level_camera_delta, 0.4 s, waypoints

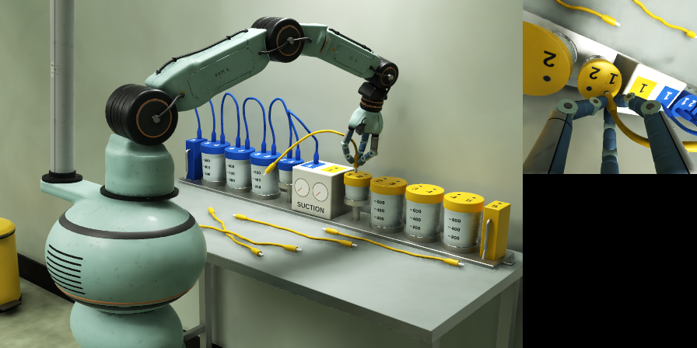R 264 499 1935, -18 97 14, -63 -22 74, 8, tips 0 -12 144, 12 8 145, -9 5 144. Base. Camera 676, 0 27 96, 100 0 0

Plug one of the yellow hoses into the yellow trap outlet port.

R501507505500500500514t500523485i469481474m529484475 B500500500
